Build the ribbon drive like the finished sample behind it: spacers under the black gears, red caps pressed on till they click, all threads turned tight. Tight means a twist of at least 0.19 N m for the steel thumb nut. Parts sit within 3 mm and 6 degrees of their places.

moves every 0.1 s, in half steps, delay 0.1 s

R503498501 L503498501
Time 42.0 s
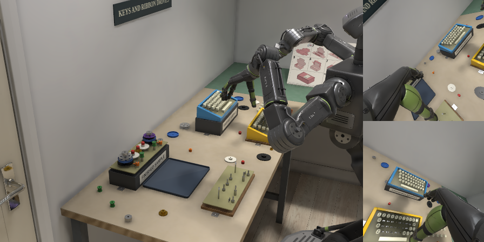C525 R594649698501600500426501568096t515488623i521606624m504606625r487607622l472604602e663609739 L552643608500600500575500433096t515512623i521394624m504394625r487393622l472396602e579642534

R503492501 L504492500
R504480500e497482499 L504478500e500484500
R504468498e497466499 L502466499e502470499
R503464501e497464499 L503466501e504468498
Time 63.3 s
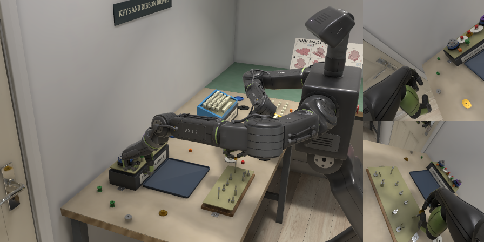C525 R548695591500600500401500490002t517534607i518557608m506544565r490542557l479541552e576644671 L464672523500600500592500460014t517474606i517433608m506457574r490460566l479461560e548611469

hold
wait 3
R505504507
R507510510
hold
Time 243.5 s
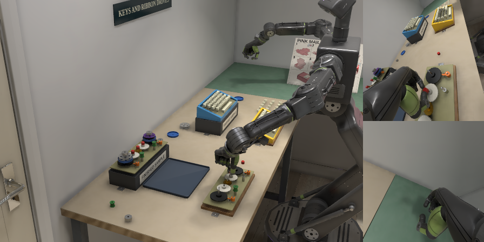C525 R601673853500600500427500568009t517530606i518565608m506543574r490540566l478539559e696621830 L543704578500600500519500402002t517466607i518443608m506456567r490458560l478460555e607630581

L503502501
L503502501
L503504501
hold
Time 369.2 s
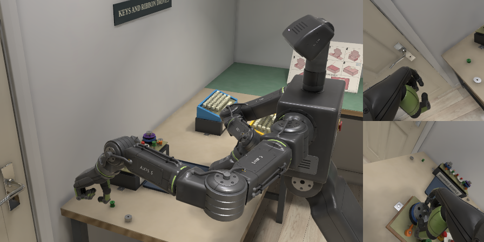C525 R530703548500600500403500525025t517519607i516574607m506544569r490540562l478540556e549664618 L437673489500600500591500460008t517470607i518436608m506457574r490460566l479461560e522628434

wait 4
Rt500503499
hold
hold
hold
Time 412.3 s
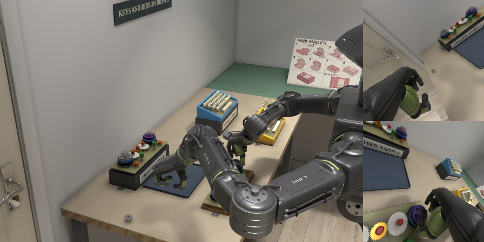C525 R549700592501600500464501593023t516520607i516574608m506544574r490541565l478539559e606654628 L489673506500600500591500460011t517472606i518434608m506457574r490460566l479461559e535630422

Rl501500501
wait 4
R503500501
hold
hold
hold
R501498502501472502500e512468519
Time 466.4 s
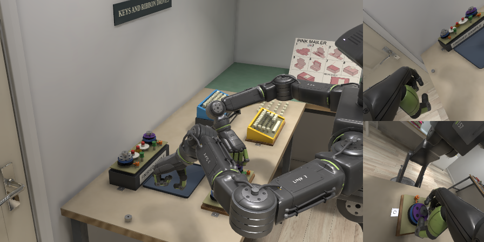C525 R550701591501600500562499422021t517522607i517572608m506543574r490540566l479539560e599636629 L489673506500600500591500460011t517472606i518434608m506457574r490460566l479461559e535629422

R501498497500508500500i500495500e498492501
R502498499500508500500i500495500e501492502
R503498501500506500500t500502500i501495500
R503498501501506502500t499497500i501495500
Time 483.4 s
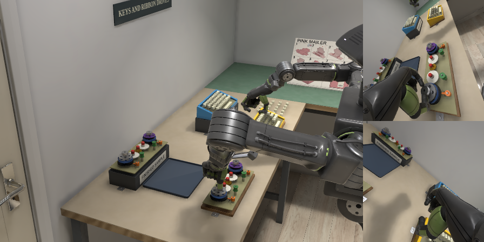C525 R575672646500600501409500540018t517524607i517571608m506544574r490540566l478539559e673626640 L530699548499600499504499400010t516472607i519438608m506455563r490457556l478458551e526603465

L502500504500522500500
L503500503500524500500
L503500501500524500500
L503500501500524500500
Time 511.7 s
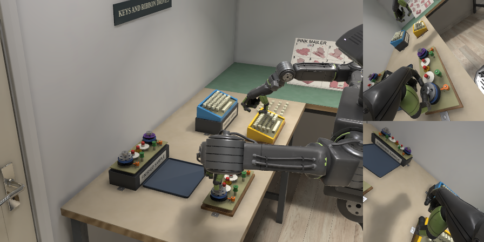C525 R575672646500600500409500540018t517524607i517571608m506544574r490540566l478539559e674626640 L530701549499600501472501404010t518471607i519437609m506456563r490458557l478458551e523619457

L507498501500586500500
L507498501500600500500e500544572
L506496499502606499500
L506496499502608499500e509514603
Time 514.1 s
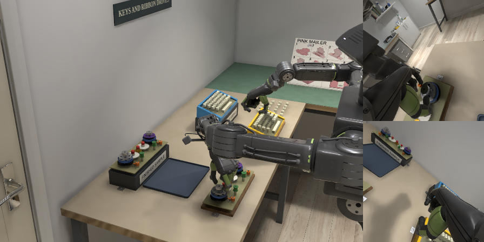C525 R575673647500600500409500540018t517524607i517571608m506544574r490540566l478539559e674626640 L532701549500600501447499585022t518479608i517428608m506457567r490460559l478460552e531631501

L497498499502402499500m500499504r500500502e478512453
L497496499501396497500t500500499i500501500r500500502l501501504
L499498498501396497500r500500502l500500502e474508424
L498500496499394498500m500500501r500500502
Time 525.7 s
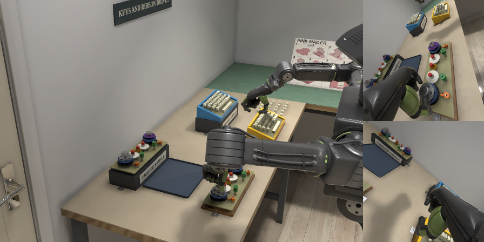C525 R575673647500600500409500540018t517524607i517571608m506544574r490540566l478539559e674626640 L531701549500600501518501402021t517478606i517428608m507456574r490460566l478461560e524614458

L499498498500488500500
hold
hold
hold
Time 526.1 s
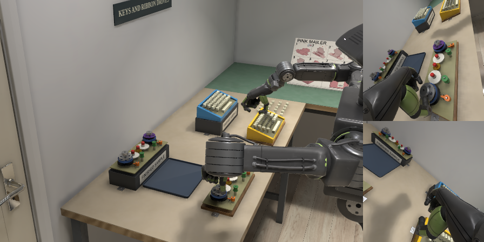C525 R575673647500600500409500540018t517524607i517571608m506544574r490540566l478539559e674626640 L530701549500600501526501403021t517478606i517428608m507456574r490460566l478461560e523618456

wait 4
L500498496500504500500t501495500i501505500
L500498496500508500500
L500498496502508499500t500496500i500505500
L501498497500506500500t500498500i500505500
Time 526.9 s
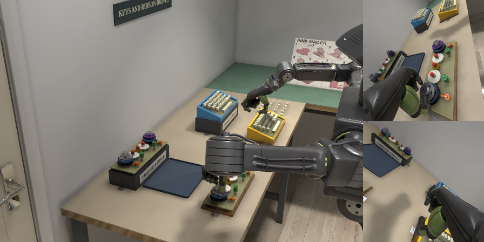C525 R575673647500600500409500540018t517524607i517571608m506544574r490540566l478539559e674626640 L530701548500600501523501403016t517475606i517432608m507456574r490460566l478461560e523617456

L501498497500506500500i501505500
L501498497501508502500t500498500i501505500
L501498497500508500500t500497500i500500499
L501500497500510500500t500496500
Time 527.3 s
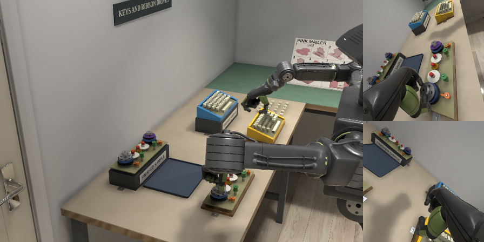C525 R575673647500600500409500540018t517524607i517571608m506544574r490540566l478539559e674626640 L530701548500600502518502402011t517473606i518436608m507456574r490460566l478461560e523616457

L503500497500522500500t500497499i500505498
L504498498500532500500t501490496i502513495m500500498r500500498l501500498e503474518
L500498500500536500500t502484492i504520490m500500497r500500497e501492513
L502498499500538500500t502481490i504521488m500500497l501500497e496526491
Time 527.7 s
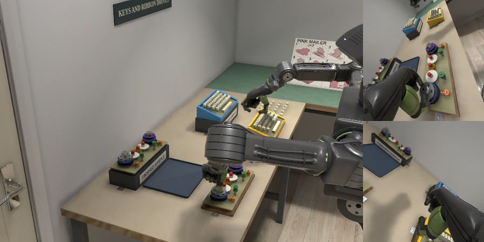C525 R575673647500600500409500540018t517524607i517571608m506544574r490540566l478539559e674626640 L530701548500600501503501400009t517471606i518436608m507456573r490460566l479461559e524611459

L504498498501540502500t502479490m500500497r500500497l501500497
L506498498503540501500t501479489m500500497r500500497e493578475
L506500498502542499500i503521487m500500497r500500497l500500498
L506500498500548500500m500500497r500500497l500500498e499574498
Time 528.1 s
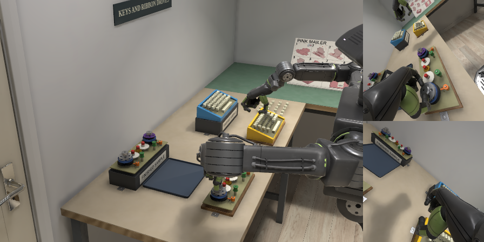C525 R575672647500600500409500540018t517524607i517571608m506544574r490540566l478539559e674626640 L530701549500600501475501403009t517471607i519437609m507456569r490460562l479461556e523621456

L506498498501568502500
L506498498501586502500m500500497r500499497l500499498
L506498498501596502500
L506498498501600502500e504520585
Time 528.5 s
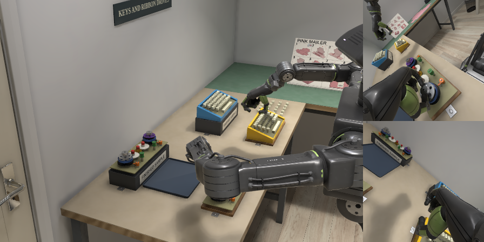C525 R575672647500600500409500540018t517524607i517571608m506544574r490540566l478539559e674626640 L530701549500600501433501426009t516471607i519437609m507456566r491460559l479461554e523634460

L506498498501598502500t503479488m500499498r499499499l500499498
L505498496501598502500e512500595
L505498496501598502500
L505498496499600503500r500499499l500499499e523486590
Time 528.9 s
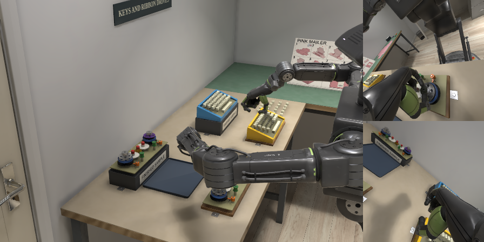C525 R575673647500600500409500540018t517524607i517571608m506544574r490540566l478539559e674626640 L531701549500600502401501489010t517471607i519437609m507455563r490459557l478459552e524637478

L505498496500598504500
L504498494500598504500e524482572
L504498494499598503500
L502498495499592503500e520484548
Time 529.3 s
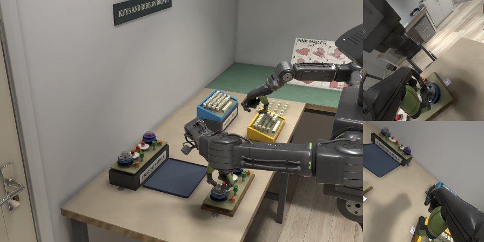C525 R575673647500600500409500540018t517524607i517571608m506544574r490540566l478539559e674626640 L532701549501600502419499559010t518471607i519437609m507455563r490458556l478458551e528634495

L502498495499572503500
L502498495500550504500
L500498496499526503500
hold
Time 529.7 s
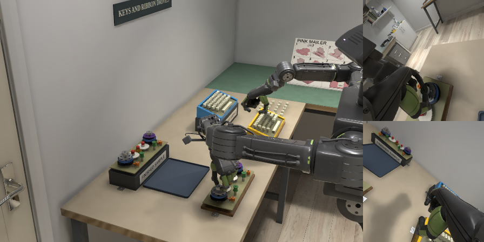C525 R575673647500600500409500540018t517524607i517571608m506544574r490540566l478539559e674626640 L532701548501600502461499592010t518471608i519437609m507455563r490458556l478458551e531631501

hold
L501498497502496504500t501484492i502515492r500499500
L501498497501492502500t500495498i500505498
L501498497501492502500t500501500i499499500r500501500
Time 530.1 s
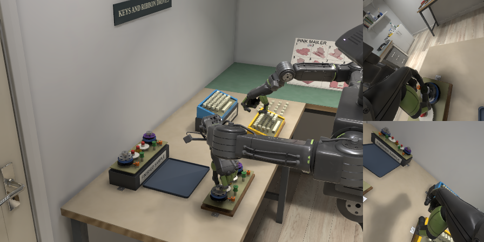C525 R575672647500600500409500540018t517524607i517571608m506544574r490540566l478539559e674626640 L532701548501600502463499593010t518471608i520437609m507455563r490458556l478458551e531631501

L498500496501492502500t500504500i499496500r500501500
L501500497501490502500t499506500i499493500m500500501
L499498498500486500500t499509500i498489499m500501505r500501502l500501501
L499498498500468500500t499505499i498493499m500500506r500501506l501502505e498502496
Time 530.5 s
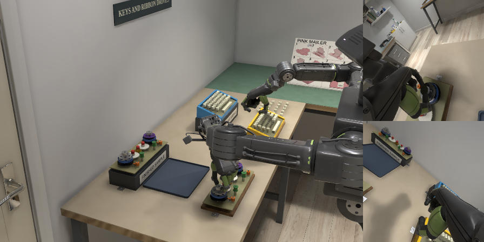C525 R575672647500600500409500540018t517524607i517571608m506544574r490540566l478539559e674626640 L532701548500600502457499590015t518475608i519434609m507455563r490458556l478458551e531632501

L499498498500444500500t499501499i498497499m500500506r500501505l500502504
L499498498500422500500m500500506l501501506
L499498498500404500500m500501505r500500502e480514454
L497498499501398497500i500501500r500500502l501501504
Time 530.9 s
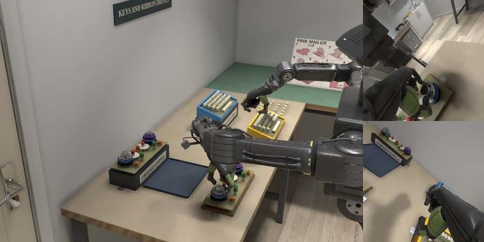C525 R575673647500600500409500540018t517524607i517571608m506544574r490540566l478539559e674626640 L532701549500600501426499567022t517479607i516427608m507456571r490460561l478460555e529634497

L499498498501396497500r500500502l500500502e475508426
L498498496501396497500r500500502
L498496496500396500500r500500502l500500501e482500401
L499498498499394498500r500500502
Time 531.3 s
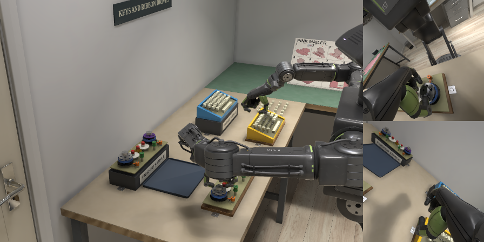C525 R575673647500600500409500540018t517524607i517571608m506544574r490540566l478539559e674626640 L531701549500600501400500496021t516478607i517428608m507457574r490460564l479461559e524636480

L499498498501396497500e493486407
L498498496502394499500
L498498496500398500500e500452433
L500498496502420499500
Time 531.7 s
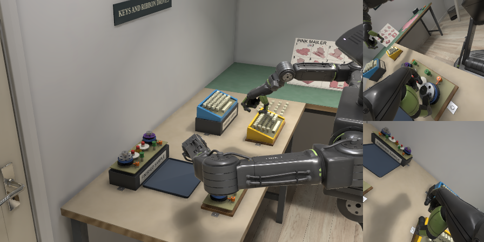C525 R575672647500600500409500540018t517524607i517571608m506544574r490540566l478539559e674626640 L530701549500600501433500426021t516478607i517428608m507457574r490460566l479461560e523633460

L501498497502442499500e502446484
L501500497500452500500
L501500497500454500500e503446507
L500498496500454500500e503470501
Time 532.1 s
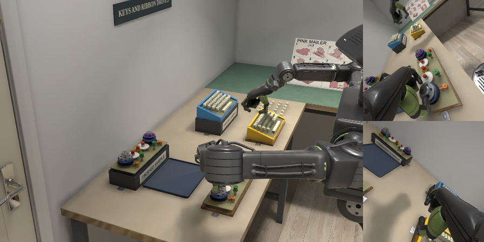C525 R575673647500600500409500540018t517524607i517571608m506544574r490540566l478539559e674627640 L530701548500600501476501403021t516478607i517428608m507457574r490460566l479461560e523621456

L502498495499454498500e501508491
L502500495499454498500e499546477
L500500496500452500500e499564477
L498498496501450502500e503572481
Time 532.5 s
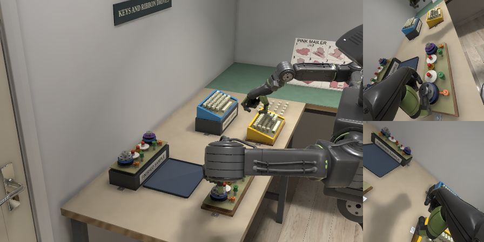C525 R575673647500600500409500540018t517524607i517571608m506544574r490540566l478539559e674627640 L531701548501600501509501400021t516478607i517428608m507457574r490460566l479461560e523622454

L500500496500430500500e504578498
L499500494500408500500
L501496497501398502500
L501498497500398500500e500534581
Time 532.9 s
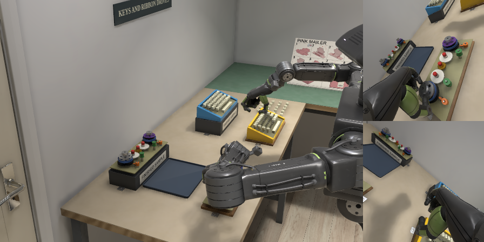C525 R575672646500600500409500540018t517524607i517571608m506544574r490540566l478539559e674626640 L531701547501600501558501419021t516478607i517428608m507457574r490460566l479461560e524637453

L503498497500418500500
L503498497498446501500
L503498497498468501500
L501500497498484501500
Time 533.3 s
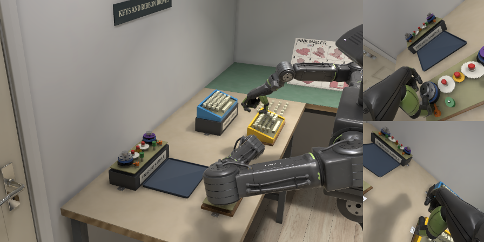C525 R575673647500600500409500540018t517524607i517571608m506544574r490540566l478539559e674626640 L531701548500600502594501466021t516478607i517428608m507457574r490460566l479461560e524643466

L501500497500494500500
hold
hold
hold
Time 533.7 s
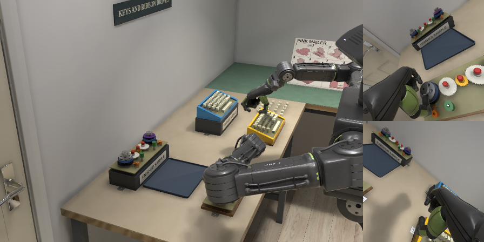C525 R575672647500600500409500540018t517524607i517571608m506544574r490540566l478539559e674626640 L531701547500600502596500473021t516478607i517428608m507457574r490460566l479461560e524644469

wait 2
L502496499500504500500t501495500i501505500
L501496502500508500500
L500496500500508500500i501505500
L501498497500506500500t500498500i500505500
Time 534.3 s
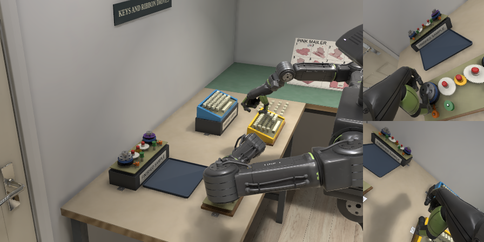C525 R575673647500600500409500540018t517524607i517571608m506544574r490540566l478539559e674626640 L531701548500600502595500470015t517474607i517432608m507457574r490460566l479461560e524643468

L501498497500506500500i500505500
L501498497500508500500t500498500i500505500
L501498497500508500500i500500499
L502500499500510500500t500494497i501507496m500500499r500500499l500500499
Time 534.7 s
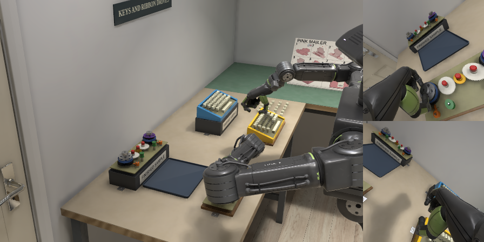C525 R575673647500600500409500540018t517524607i517571608m506544574r490540566l478539559e674626640 L531701548500600501594500465011t517473607i518436609m507457574r490460566l479461560e524643467

L502500499500510500500t501487494i503514492m500500497r500500497l501500497
L501498497502512499500t502481491i504520489
L501498497503526501500i504519489m500500497r500500497
L502498499501544502500t503480490i504521488m500500497r500500497l501500497e498484466
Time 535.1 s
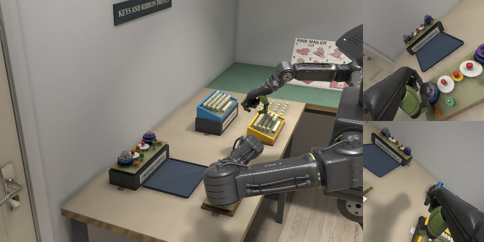C525 R575673647500600500409500540018t517524607i517571608m506544574r490540566l478539559e674626640 L531701548500600502590500456010t517471606i518437608m507457571r490460563l479461557e524642465

L500498500500564500500t503480490m500500497
L500498500500582500500m500500497r500500497e500466444
L502500499500590500500m500500497r500500497l500500498
L503500501500588500500e499452472
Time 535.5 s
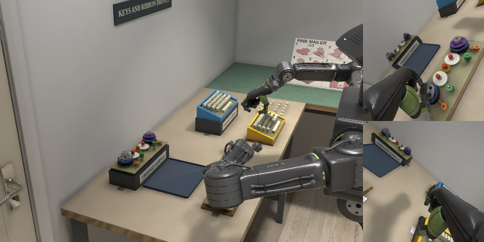C525 R575672646500600500409500540018t517524607i517571608m506544574r490540566l478539559e674626640 L530701548500600501556501417009t517471607i518437608m507457567r491460560l480461555e524637455

Re500502500 L504498500503578501500m500500497r499499498l500499498e497444493
L504498500503566501500
L504498500500558500500
L504496500502552499500m500499499r500499499l500499499
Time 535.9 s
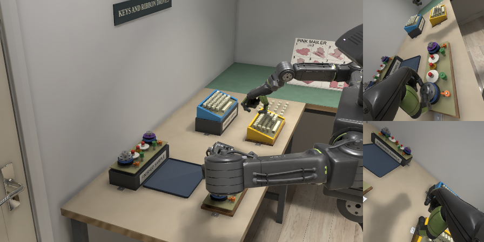C525 R575673647500600500409500540018t517524607i517571608m506544574r490540566l478539559e674626640 L530701548500600501505501400009t519471607i518437608m507457564r490459558l479460552e523626452

L504496500503546501500
L506496499501530502500
L506496499500514500500t499480489m500499499r500499499l500499499
hold
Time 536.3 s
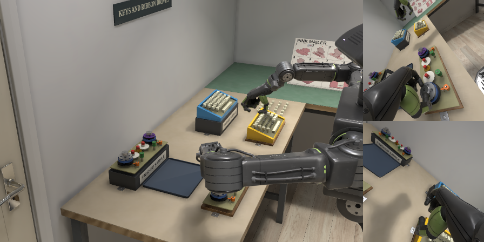C525 R575673647500600500409500540018t517524607i517571608m506544574r490540566l478539559e674626640 L530701549500600501479501402010t521471607i518437609m507456563r490459557l479459552e523626453

hold
L508498499501524502500e499508507
L508496499501546502500
L508496499500552500500
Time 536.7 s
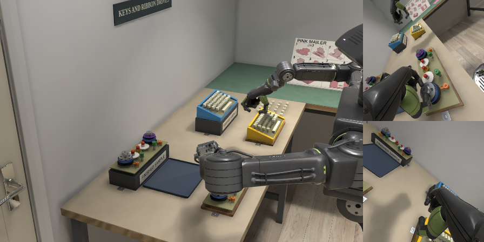C525 R575672647500600500409500540018t517524607i517571608m506544574r490540566l478539559e674626640 L530701549500600502468502405010t521471607i518437609m507455563r490458556l478458551e523627454

L508496499500546500500
L508496499500528500500t497480488r499499500
L507496497500512500500
hold
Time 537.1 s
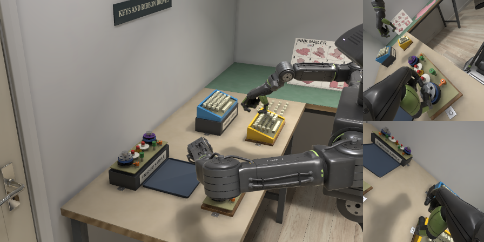C525 R575673647500600500409500540018t517524607i517571608m506544574r490540566l478539559e674626640 L530701549500600502445502416010t521471607i518438609m507455563r490458556l478458551e523632457

hold
L507496497500524500500
L508496499500546500500
L508496499498552501500e499512544
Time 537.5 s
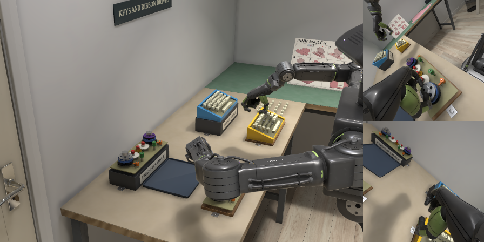C525 R575672647500600500409500540018t517524607i517571608m506544574r490540566l478539559e674626640 L530701549500600502436502423010t521471608i518437609m507455563r489457556l478458551e523634458

L508496499498546501500e500506541
L506496498500528500500e500504526
L506496498500512500500t495480488i505520486
hold
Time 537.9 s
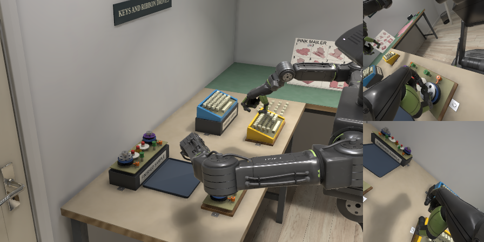C525 R575673647500600500409500540018t517524607i517571608m506544574r490540566l478539559e674626640 L530701549500600502419501441010t523471608i518438609m507455563r489457556l478458551e523635465

hold
L506496498500524500500
L506496498500546500500
L506496498500552500500t494480487
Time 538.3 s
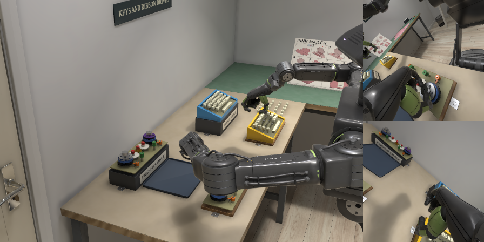C525 R575672647500600500409500540018t517524607i517571608m506544574r490540566l478539559e674626640 L531701549500600502413501451010t522471608i518438609m507455563r489457556l478458551e523636467

L506496498499546503500
L504496498499528503500
L504496498500512500500
hold
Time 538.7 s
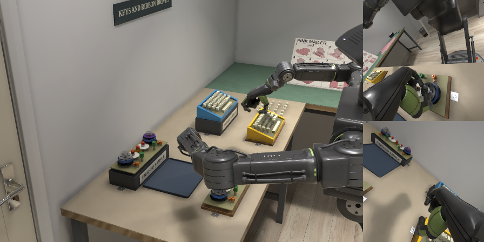C525 R575673647500600500409500540018t517524607i517571608m506544574r490540566l478539559e674626640 L531701549500600502403500474010t522471608i518438609m507455563r489457556l478458551e523637474

hold
L504496498498526501500t493480487i505521486e504494531
L506496498499548503500
L504496498501552502500
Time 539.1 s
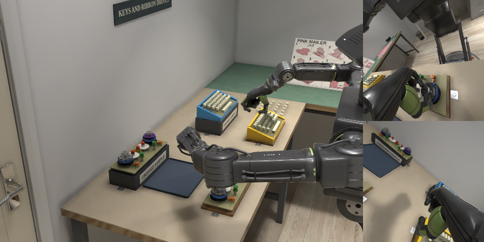C525 R575672646500600501409500540018t517524607i517571608m506544574r490540566l478539559e674626640 L531701549500600502401500486010t522471608i518438609m507455563r489457556l478458551e524637477

L504496498500544500500
L504496498500528500500t492480486i505521485
hold
hold
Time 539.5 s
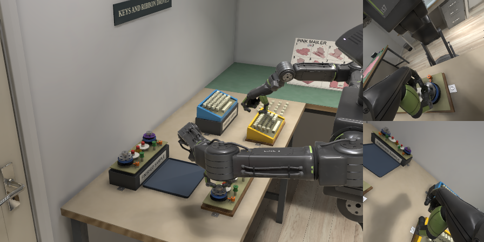C525 R575673647500600500409500540018t517524607i517571608m506544574r490540566l478539559e674626640 L531701549501600502401500510010t523471608i518438609m507455563r489457556l478458551e525637484

L503496497499526503500e507494525
L503496497499548503500
L504496498501552502500
L502498499501546502500e512492543
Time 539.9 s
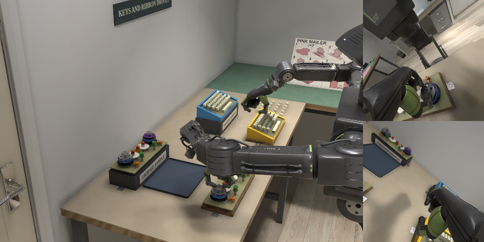C525 R575672647500600500409500540018t517524607i517571608m506544574r490540566l478539559e674626640 L531701549500600501405500530010t523471608i518438609m507455563r489457556l478458551e526636488

L503498501500530500500
hold
hold
Lt496484491i504517490
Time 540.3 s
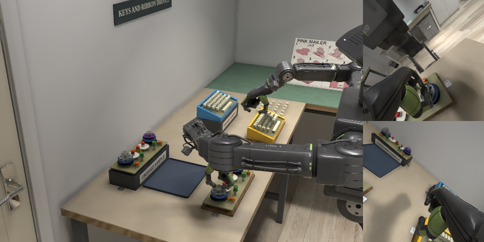C525 R575672646500600500409500540018t517524607i517571608m506544574r490540566l478539559e674627640 L531701548501600501411500545010t524471608i518438609m507455563r489457556l478458551e528635493

Lt496494497i501506497
Lt500501500i500499500
L501498502501502502500t500504501i500497500
Lt498506500i499494500
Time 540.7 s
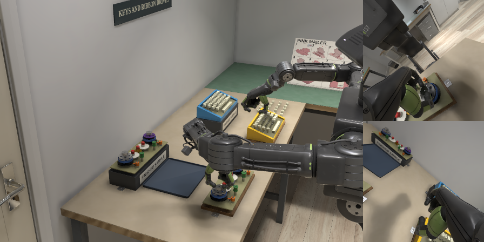C525 R575672647500600500409500540018t517524607i517571608m506544574r490540566l478539559e674627640 L532701549501600502411500546010t525471608i518437609m507455563r489457556l478458551e528635493

L501498497t495511498i498487499m500501505r500501502l500502504
Lt494507498i499489499m500502507r500502506l500501503
Lt494504499i499494499m500501508r500501504l501502506
Lt496500500m500500506l501500503
